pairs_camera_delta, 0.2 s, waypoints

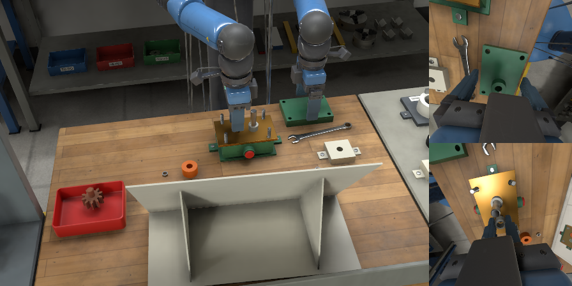R 53 -51 1134, 4 71 70, 13 69 -71, 23. L 243 -105 1242, 4 72 70, -13 -69 71, 94. Base. Camera 839, -4 -72 -70

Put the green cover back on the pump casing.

R: position x=+1 y=+9 z=+8 rotation rx=-0.1 ry=+0.0 rz=+0.0 grip=-23 | L: position x=+1 y=+12 z=+12 rotation rx=+0.0 ry=+0.0 rz=+0.0 | base forward=+0 left=+0 turn_left=+0.0
